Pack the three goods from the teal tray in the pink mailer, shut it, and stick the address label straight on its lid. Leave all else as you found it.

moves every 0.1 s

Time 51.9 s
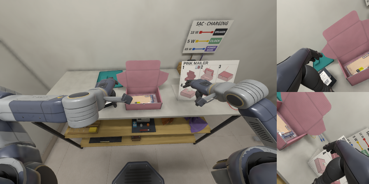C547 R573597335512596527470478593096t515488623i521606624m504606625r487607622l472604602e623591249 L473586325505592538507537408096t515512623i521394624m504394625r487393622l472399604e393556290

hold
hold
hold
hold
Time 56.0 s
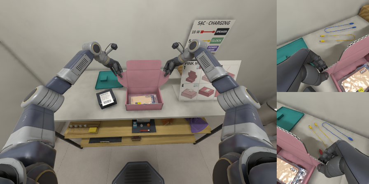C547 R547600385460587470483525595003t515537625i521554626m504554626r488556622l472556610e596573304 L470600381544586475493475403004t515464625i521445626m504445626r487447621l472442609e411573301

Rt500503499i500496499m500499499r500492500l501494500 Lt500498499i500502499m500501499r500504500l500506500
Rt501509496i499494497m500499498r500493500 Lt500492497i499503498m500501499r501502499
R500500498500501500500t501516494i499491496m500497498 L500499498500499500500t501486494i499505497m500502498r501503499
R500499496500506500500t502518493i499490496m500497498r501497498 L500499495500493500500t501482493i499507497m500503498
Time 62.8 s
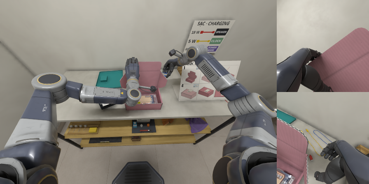C547 R549599386473596496488500599046t515516625i521577625m504577625r488578621l472580609e605575297 L496585374496550587502587451096t515512623i521390623m504393625r488393621l472396602e423562308

L500512479i500503501e501505501
L500516479i500506502e503507501
L499522479i500508503
L499530481i500512505
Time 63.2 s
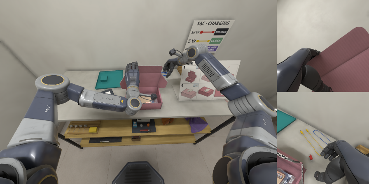C547 R549598386473596496488500599046t515516625i521577625m504577625r488578621l472580609e604575299 L496588365497547588503588453096t515513623i522384619m504393625r488393621l472395602e424564309

L499537485497500501500i499515506
L499541493i499518507e506518501
L499535498i499514505
L499530501i500510503
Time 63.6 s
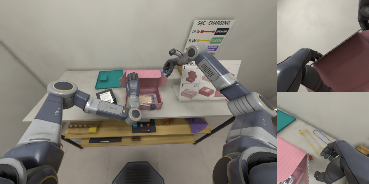C547 R549599386473596496488501599046t515516625i521577625m504577625r488578621l472580609e604575298 L496604361496549587502587451096t515513623i521395624m504393625r488393621l472396602e426572308

L499525502
L497507492m500501501
L496489481m500502501e496492500
L496482478i500506502
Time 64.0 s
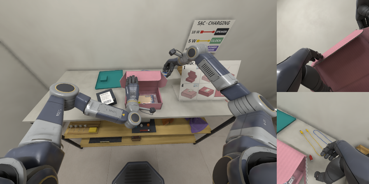C547 R549599386473596496488500599046t515516625i521577625m504577625r488578621l472580609e604575298 L496604357497549587502587451096t515513623i521400626m504394626r488393621l472396602e426574308

L497484481i500504501
L497490488i500502500
Li500499500m500499500
L499499499i500496499
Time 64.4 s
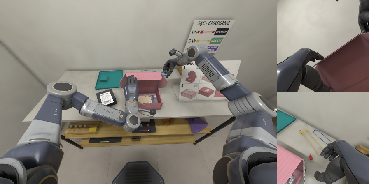C547 R549599386473596496488500599046t515516625i521577625m504577625r488578621l472580609e604575298 L495601353496550587502587450096t515513623i521402627m504394626r488393621l472396602e425572308

Li499494498
Li499495498
Li499496498
L499499499i500495498
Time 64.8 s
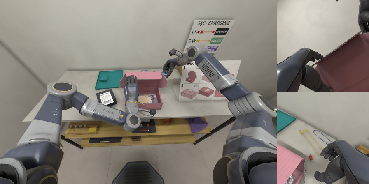C547 R549599386473596496488500599046t515516625i521577625m504577625r488578621l472580609e604575298 L495601353496550587502587450096t515513623i521398625m504393626r488393621l472396602e425572308

Li500494498
Li500494498
Li500495498
Lm500501500
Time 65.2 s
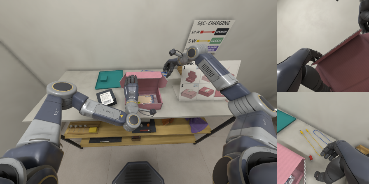C547 R549599386473596496488500599046t515516625i521577625m504577625r488578621l472580609e604575298 L495601353496550587502587450096t515513623i521393624m504392625r488393621l472396602e425572308

Li500501500
L491497498498499498500t500492502r500509500l500506503
L478493497493497496500t500488502r500513500l500509505e479493493
L464489497489495494500t500488501i500499500r500512500l500510505e465487487
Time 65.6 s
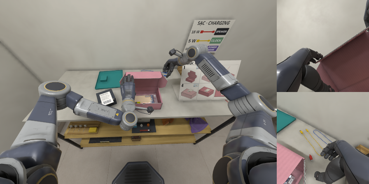C547 R549599386473596496488500599046t515516625i521577625m504577625r488578621l472580609e604575298 L489599352496556583507583444093t515504625i521397625m504394626r488402621l472404606e421571306

L453486497486494492500t500489500r500498500l500511503e453488477
L449483502482494491500t500490499l500511502e445485468
L451481512478496490500t500489500e446481461
Re499499502 L462481524475501490500t500488500l500506500e456479462
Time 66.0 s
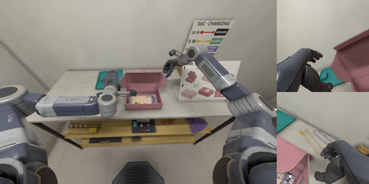C547 R549599386473596496488500599046t515516625i521577625m504577625r488578621l472580609e605576298 L468593355500578562522560423082t515491624i521395624m504394626r488398621l472416609e399565293

Re499498502 L478481536474506490500t500491500i500509502m500505500r500502500l500487497e474479473
L490483543474510490500t500496500i500506501m500503500r500504500l500496500e492480489
L495484547475512490500t500498500i500512501m500511500r500512500l500506500
L501496544477513491500i500510500m500511500r500513500l500509501
